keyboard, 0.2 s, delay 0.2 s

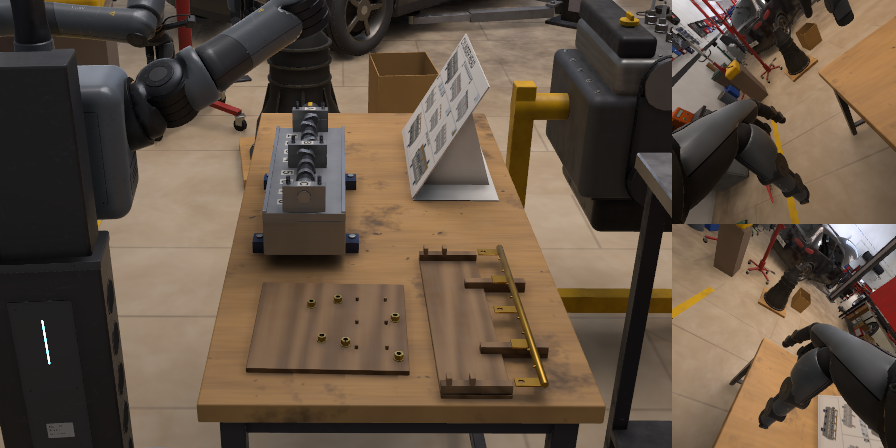R -217 556 2113, 0 100 -1, 13 1 99, 71, tips 16 -13 122, 29 105 123, 6 44 75, -13 40 67. L -381 631 1986, 0 100 0, 9 0 -100, 70, tips 17 13 122, 29 -105 124, 6 -43 74, -13 -40 66. Base. Camera 865, 0 45 89, 100 0 0

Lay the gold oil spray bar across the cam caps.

B 0 0 -7.0
